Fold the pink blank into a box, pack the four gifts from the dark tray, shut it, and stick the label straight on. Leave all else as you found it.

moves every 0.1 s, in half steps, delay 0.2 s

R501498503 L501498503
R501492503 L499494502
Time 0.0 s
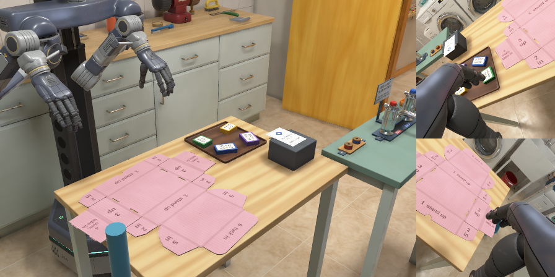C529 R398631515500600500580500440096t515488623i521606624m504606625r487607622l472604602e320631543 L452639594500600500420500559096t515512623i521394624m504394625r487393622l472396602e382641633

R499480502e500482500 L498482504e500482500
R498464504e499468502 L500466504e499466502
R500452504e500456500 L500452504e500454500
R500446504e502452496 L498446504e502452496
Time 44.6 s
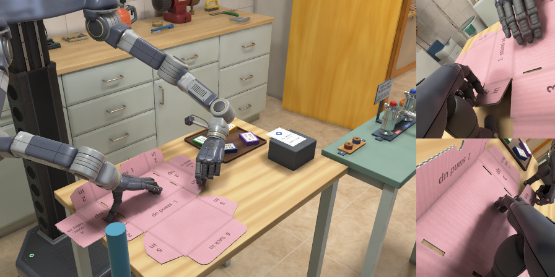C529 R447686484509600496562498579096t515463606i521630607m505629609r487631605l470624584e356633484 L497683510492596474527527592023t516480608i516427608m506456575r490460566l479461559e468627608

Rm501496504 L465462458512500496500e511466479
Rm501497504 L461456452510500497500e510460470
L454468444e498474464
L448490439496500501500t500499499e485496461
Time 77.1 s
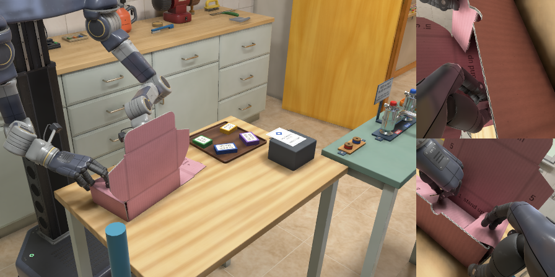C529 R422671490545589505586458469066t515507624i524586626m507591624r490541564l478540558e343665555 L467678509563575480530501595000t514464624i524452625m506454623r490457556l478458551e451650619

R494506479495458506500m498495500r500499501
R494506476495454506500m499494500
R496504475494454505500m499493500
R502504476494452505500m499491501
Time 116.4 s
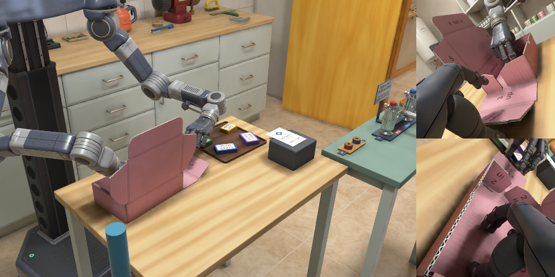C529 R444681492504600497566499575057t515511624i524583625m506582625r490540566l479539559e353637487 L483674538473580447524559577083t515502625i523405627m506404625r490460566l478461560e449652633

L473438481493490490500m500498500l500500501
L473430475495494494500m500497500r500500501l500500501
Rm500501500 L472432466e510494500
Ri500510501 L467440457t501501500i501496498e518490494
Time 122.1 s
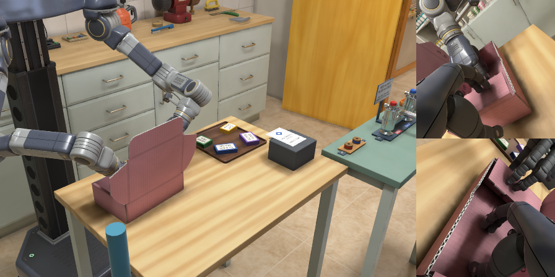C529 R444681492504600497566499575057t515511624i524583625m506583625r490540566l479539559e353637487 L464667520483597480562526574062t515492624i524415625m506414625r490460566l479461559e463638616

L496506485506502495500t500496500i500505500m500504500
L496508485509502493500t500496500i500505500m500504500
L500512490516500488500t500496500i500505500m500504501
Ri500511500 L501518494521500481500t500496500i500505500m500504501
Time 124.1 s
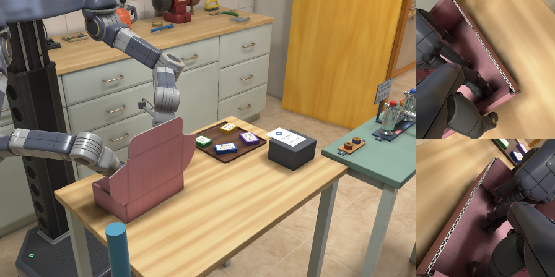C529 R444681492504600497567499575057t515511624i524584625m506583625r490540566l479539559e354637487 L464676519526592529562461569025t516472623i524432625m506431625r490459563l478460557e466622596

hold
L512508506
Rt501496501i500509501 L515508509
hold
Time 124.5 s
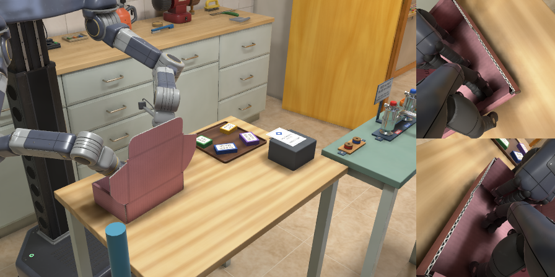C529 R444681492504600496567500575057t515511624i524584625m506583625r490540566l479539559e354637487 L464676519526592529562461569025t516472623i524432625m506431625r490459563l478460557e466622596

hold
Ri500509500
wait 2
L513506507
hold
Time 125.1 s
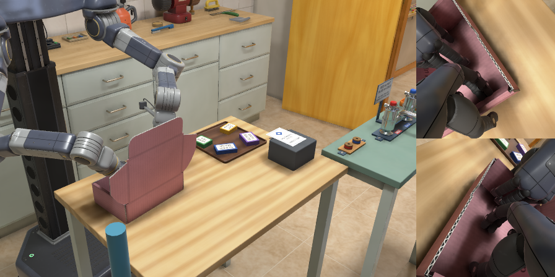C529 R444681492504600497567499575057t515511625i524583626m506583625r490540566l479539559e354637487 L465676519526592528562462569026t516472623i524432625m506430625r490459563l478460557e466622596

hold
Rt501496500
hold
Ri500510500
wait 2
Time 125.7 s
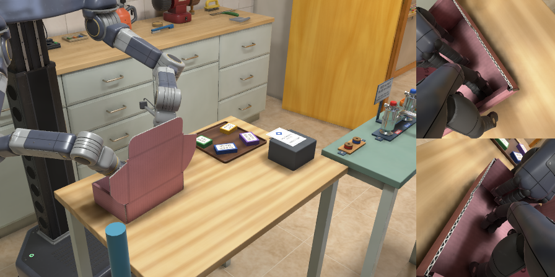C529 R444681492505600497566499575057t515511624i524583625m506583625r490540566l479539559e354637487 L465676520526592528562462569026t516472623i524431625m506429625r490459563l478460557e466622597

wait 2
L510504503495500506500
L506500501487500513500
Rt501497500 L504496499481500517500r500500499
L506494501476500521500
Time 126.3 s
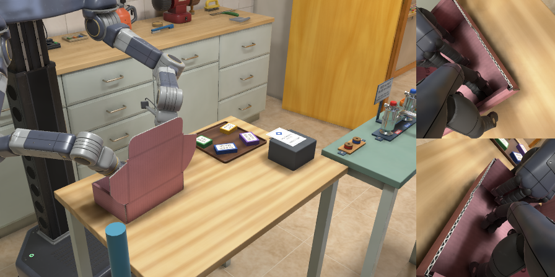C529 R444681492505600497566499575057t515511624i524583625m506583625r490540566l479539559e354637487 L465676520523594526563466570026t516472623i524431625m506430625r490459563l478460557e466622597

L507492502474500525500t500497499i499506499m500504499
L508494504474498525500l501500499
Ri500511500 L508496504473498524500
Rt501498501 L508498504473500524500t500499500m500502500
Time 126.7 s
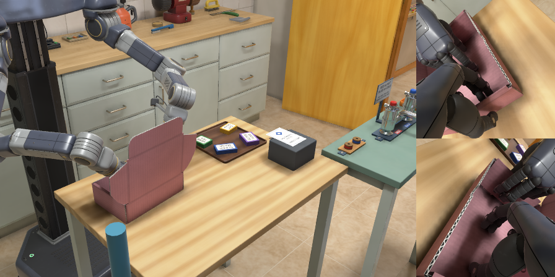C529 R444681492505600497566499575058t515510624i524582625m506583625r490540566l479539559e354637487 L465675519507599509566488574022t516470623i523434625m506433624r490459562l478460557e466628605

L508500504473500524500t500498500i500504499m500502500e489528531
L508504504474500522500t500497500i500505499m500503499r500500499l500500499
Rt501499501 L507514502484500515500t499505502i501498501m500499501r500500502l500500502
L506524501m500498501
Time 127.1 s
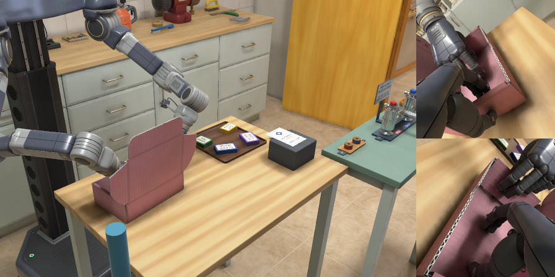C529 R444681492505600497566499575057t515510624i524583625m506583625r490540566l479539559e354637487 L465675519490599489566515574018t516468623i523435625m506434625r490459562l479460556e464635612

L506534501t499506501r499500503
L506542501t500502500m500499500r499500505l500500502
L508542504i500500499r499501507
L509540505t500499500r500501508
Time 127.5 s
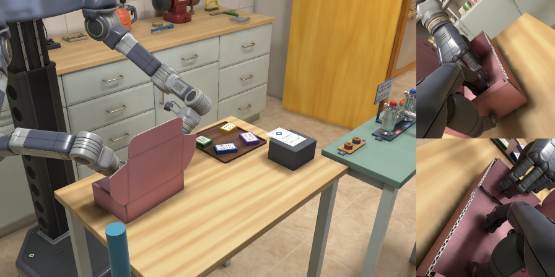C529 R444681492505600496567499575057t514511624i523583625m506583625r490540566l479539559e354637487 L465675519487598482566522572026t515474624i524432626m506433626r490458559l479460558e462638614

L504540502i499501499r500502508l500501501
L500542497r500502509
Ri502511500 L503540500i499502500m500502500r500502510
Rt503498500 L509540505i500502500l501500500
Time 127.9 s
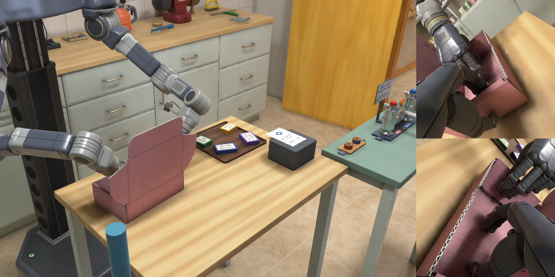C529 R444681492505600496567499575057t514511624i523583625m506583625r490540566l479539559e354637487 L465675519488597481566522572027t515473624i524431625m506432626r489458560l478461559e462638614

L505540504i500503500r501501511
Ri502510500 L500540497i500502500r501501511
Lr501501511
L506534501i500499500r500501511
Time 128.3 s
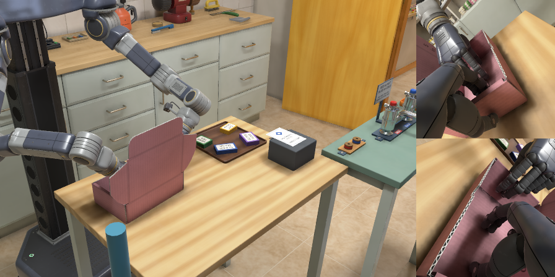C529 R444681492505600497567499574057t514511624i523583625m506583625r490540566l479539559e353638487 L465676519489598481566522572025t515473624i524434625m506433626r490459564l479461560e462638614

Rt503498501 L506528501511500504500
L506518501
L504508499510500503500
L503502498510500503500r500500508
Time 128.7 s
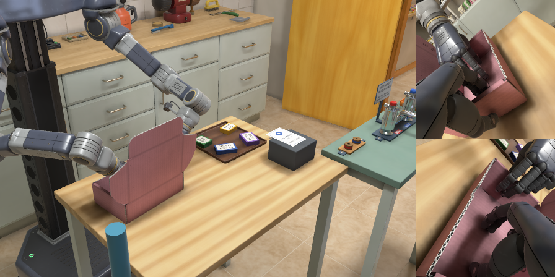C529 R444681492505600497567499574057t515511624i524583625m506583625r490540566l479539559e353638487 L465675519489598483566520572025t515473624i524433625m506433626r491461567l479461559e462638614

hold
L502506496504500502500i500501500r499500504
Lm500501499r499499502
Lr499499501
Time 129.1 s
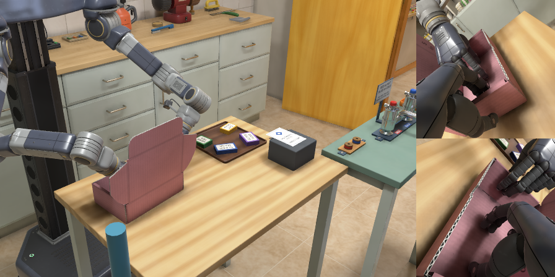C529 R444681492505600497567499575057t516511624i524583625m506583625r490540566l479539559e354637487 L465674520489598486566518573025t515473624i524433625m506433626r491463573l479461559e463637613

Rt502499500 Lt500498500i500503500r500497497
L501506494511500494500t500495500i500506500r500498495
Ri500511500 L500506493521500484500i500501500r500498495e517472482
L497506492525500480500t500496500
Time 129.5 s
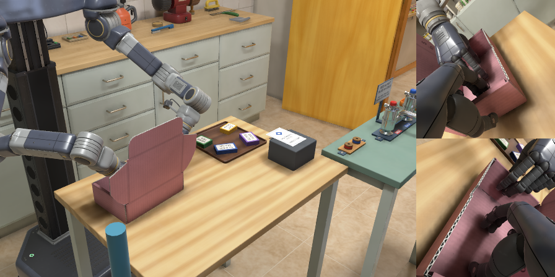C529 R444681492505600497567499575057t516510624i524583625m506583625r490540566l479539559e354637487 L465675520489599487566517573023t515472624i524434626m506433625r490461570l479461559e463637613

Rt501499501 L495504494526500478500t500496500m500499500
L498506494527500476500t500496500
Rt501499501 L498508494527500476500t501490497i499507498m500505499r500500499
Ri499511500 L498510494526500478500t503474489i498516495m499513495r500500497l500500498
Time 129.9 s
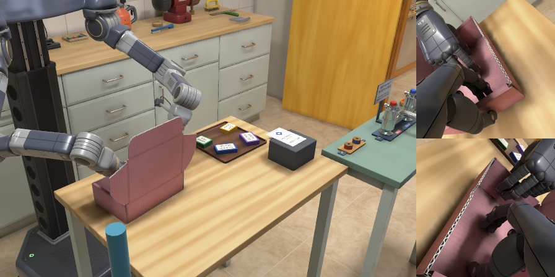C529 R444681492505600497566499575057t516511624i524583625m506583625r490540566l479539559e353637487 L465675519505600506566492574019t515468625i524434626m506433625r490460566l479461559e466631608

L497510492526500478500t505461478i497522491m499519491
Rt501500501 L497510492521500481500t506462478m499515493r500500497l501500497
L496510495516500488500t505462478i498515494m499512495r500500497
L500510497510500493500i498514495l501499498
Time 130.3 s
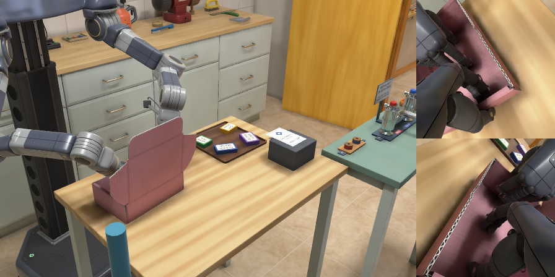C529 R444681492504600497566499575057t515510624i524583625m506583625r490540566l479539559e354637487 L465676519523594525562466570004t515462623i523443623m506442621r490460563l479461558e466624599

L503510500r500500497l501499498
Ll500500498
Lm500514494r500499497l500500498
hold
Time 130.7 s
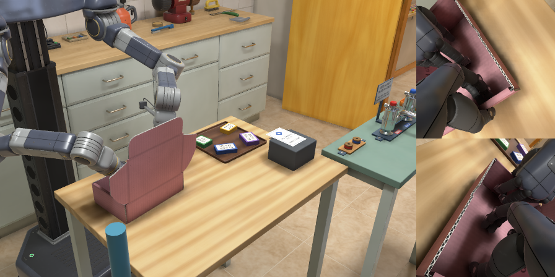C529 R444681492504600497566500575057t515511625i523583625m506583625r490540566l479539559e354637487 L465676519526592529561461569005t515462623i523443624m505441622r490460560l479460555e466622596

Lr500499498l500499498
hold
L502506499498500504500
L503502500487500513500r500499499l500499499e507510525
L503498500481500517500
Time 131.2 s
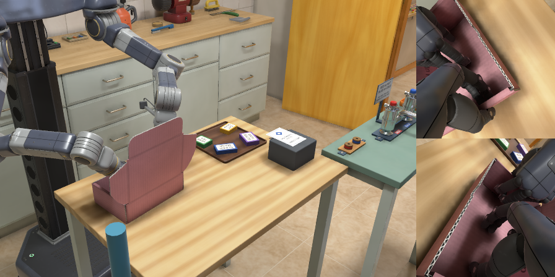C529 R444681492504600497566500575057t515511625i523583625m506583625r490540566l479539559e354637487 L465676519526592528561462569005t515462623i523443624m505441622r490459557l478459552e466622596

Ri501511500 L503496500477502520500
L502494499477502523500t505464478i497516493m500514492r499499499
Rt501499500i500511501 L502494499476500524500
L502492499474500522500
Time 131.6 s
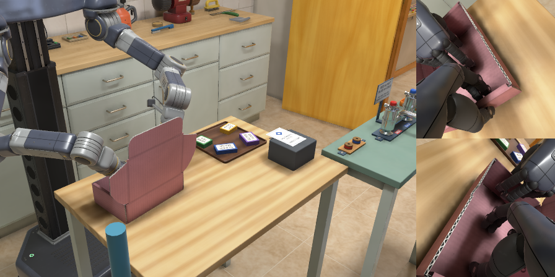C529 R444681492504600497566500575057t515511625i524583625m506583625r490540566l479539559e354637487 L465676520514598515565479573003t515461623i523442624m505442623r490458556l478458551e467626603

L502492499474500522500
Ri500512500 L502494499473500524500t505466480m501515492
L502496499473498524500t505465479
R497544502 L502504499481498517500
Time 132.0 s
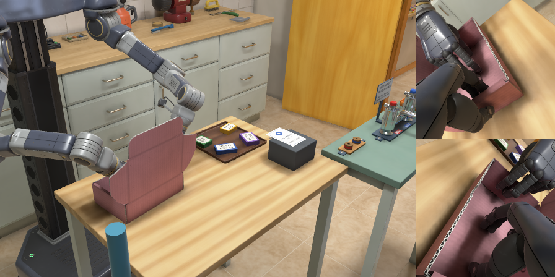C529 R444681492505600498566498575057t516511624i524582626m506583625r490540566l479539559e353637487 L465676520498600498567503574003t515460622i523442624m504442623r489457556l478458551e465633610

Ri500512499 L500516497i498514493
L499526496i498514494m501513491
Rt501500500 L499536496499498506500
Ri500511499 L499540496t506463478i498516492m500512493
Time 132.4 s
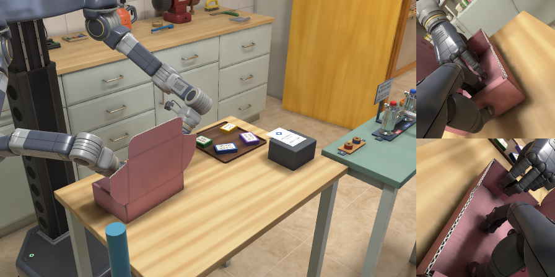C529 R444681492505600498566498575057t515511624i524583626m506583625r490540566l479539559e353637487 L465675520488598485566519572003t515461623i522443624m504443623r489456557l478458551e462637613

hold
Rt502500501
hold
Ri501511500 Lt504466482i497514494m501511494r500501499
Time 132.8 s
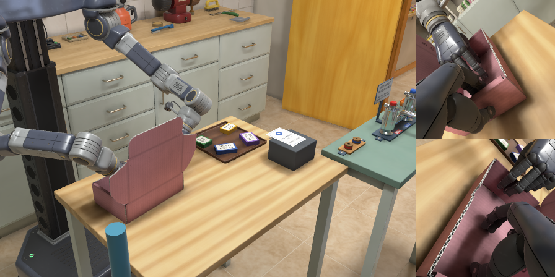C529 R444681492505600497567499575057t514511624i523583625m506583625r490540566l479539559e353637487 L466676520489598483566520572003t516462623i524444624m505444623r489456557l478458551e462638613

Rt503500501i502511500 Lt502484494i498506498m501505498
Lt500501500i500499500m499500500r500500501
Lt500502500i500498500m499498500r500500501
Rt503500501 Lr500500501
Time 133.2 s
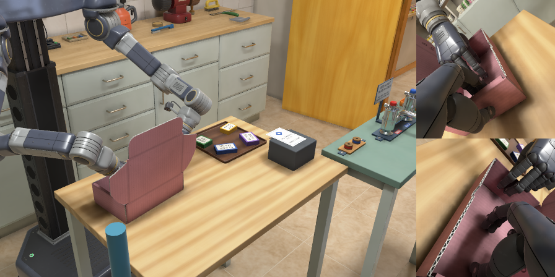C529 R444681492505600496567499575057t514511624i523583625m506583625r490540566l479539559e353637487 L466676520489598483566520572003t516462623i524444624m506443623r489455557l478458551e462638613

Ri502511500 Lr500500501
Rt503500501 Li500501500m500502500
hold
Lt500496499
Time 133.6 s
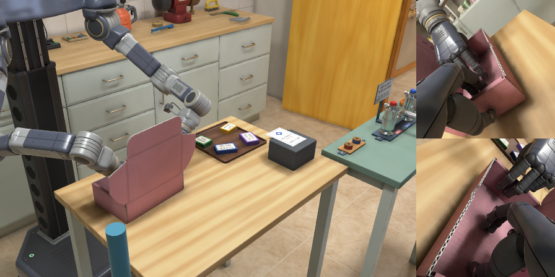C529 R444681492505600496567500574057t515511624i524583625m506583625r490540566l479539559e353637487 L465677519488598482566521572010t515467623i524442624m504441623r489456557l478458551e461638614

hold
L503532500
R498542501t503499500 Lt501497498i500498500m500498500e503498498
R498522501 L503526500t500510500i500487501m500487501r500502504l500501501
R498492501500500500500i501510500e492494493 L503520500t500518501i500481501m501481502r501505506l501502505
